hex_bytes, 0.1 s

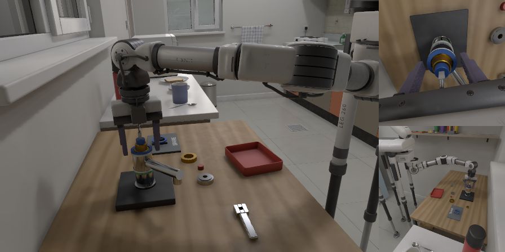R -132 290 637, 0 100 0, 96 0 27, 67. Base. Camera 413, -2 35 94, 100 5 0

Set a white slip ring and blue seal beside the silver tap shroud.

800800800800800800C1C800800800
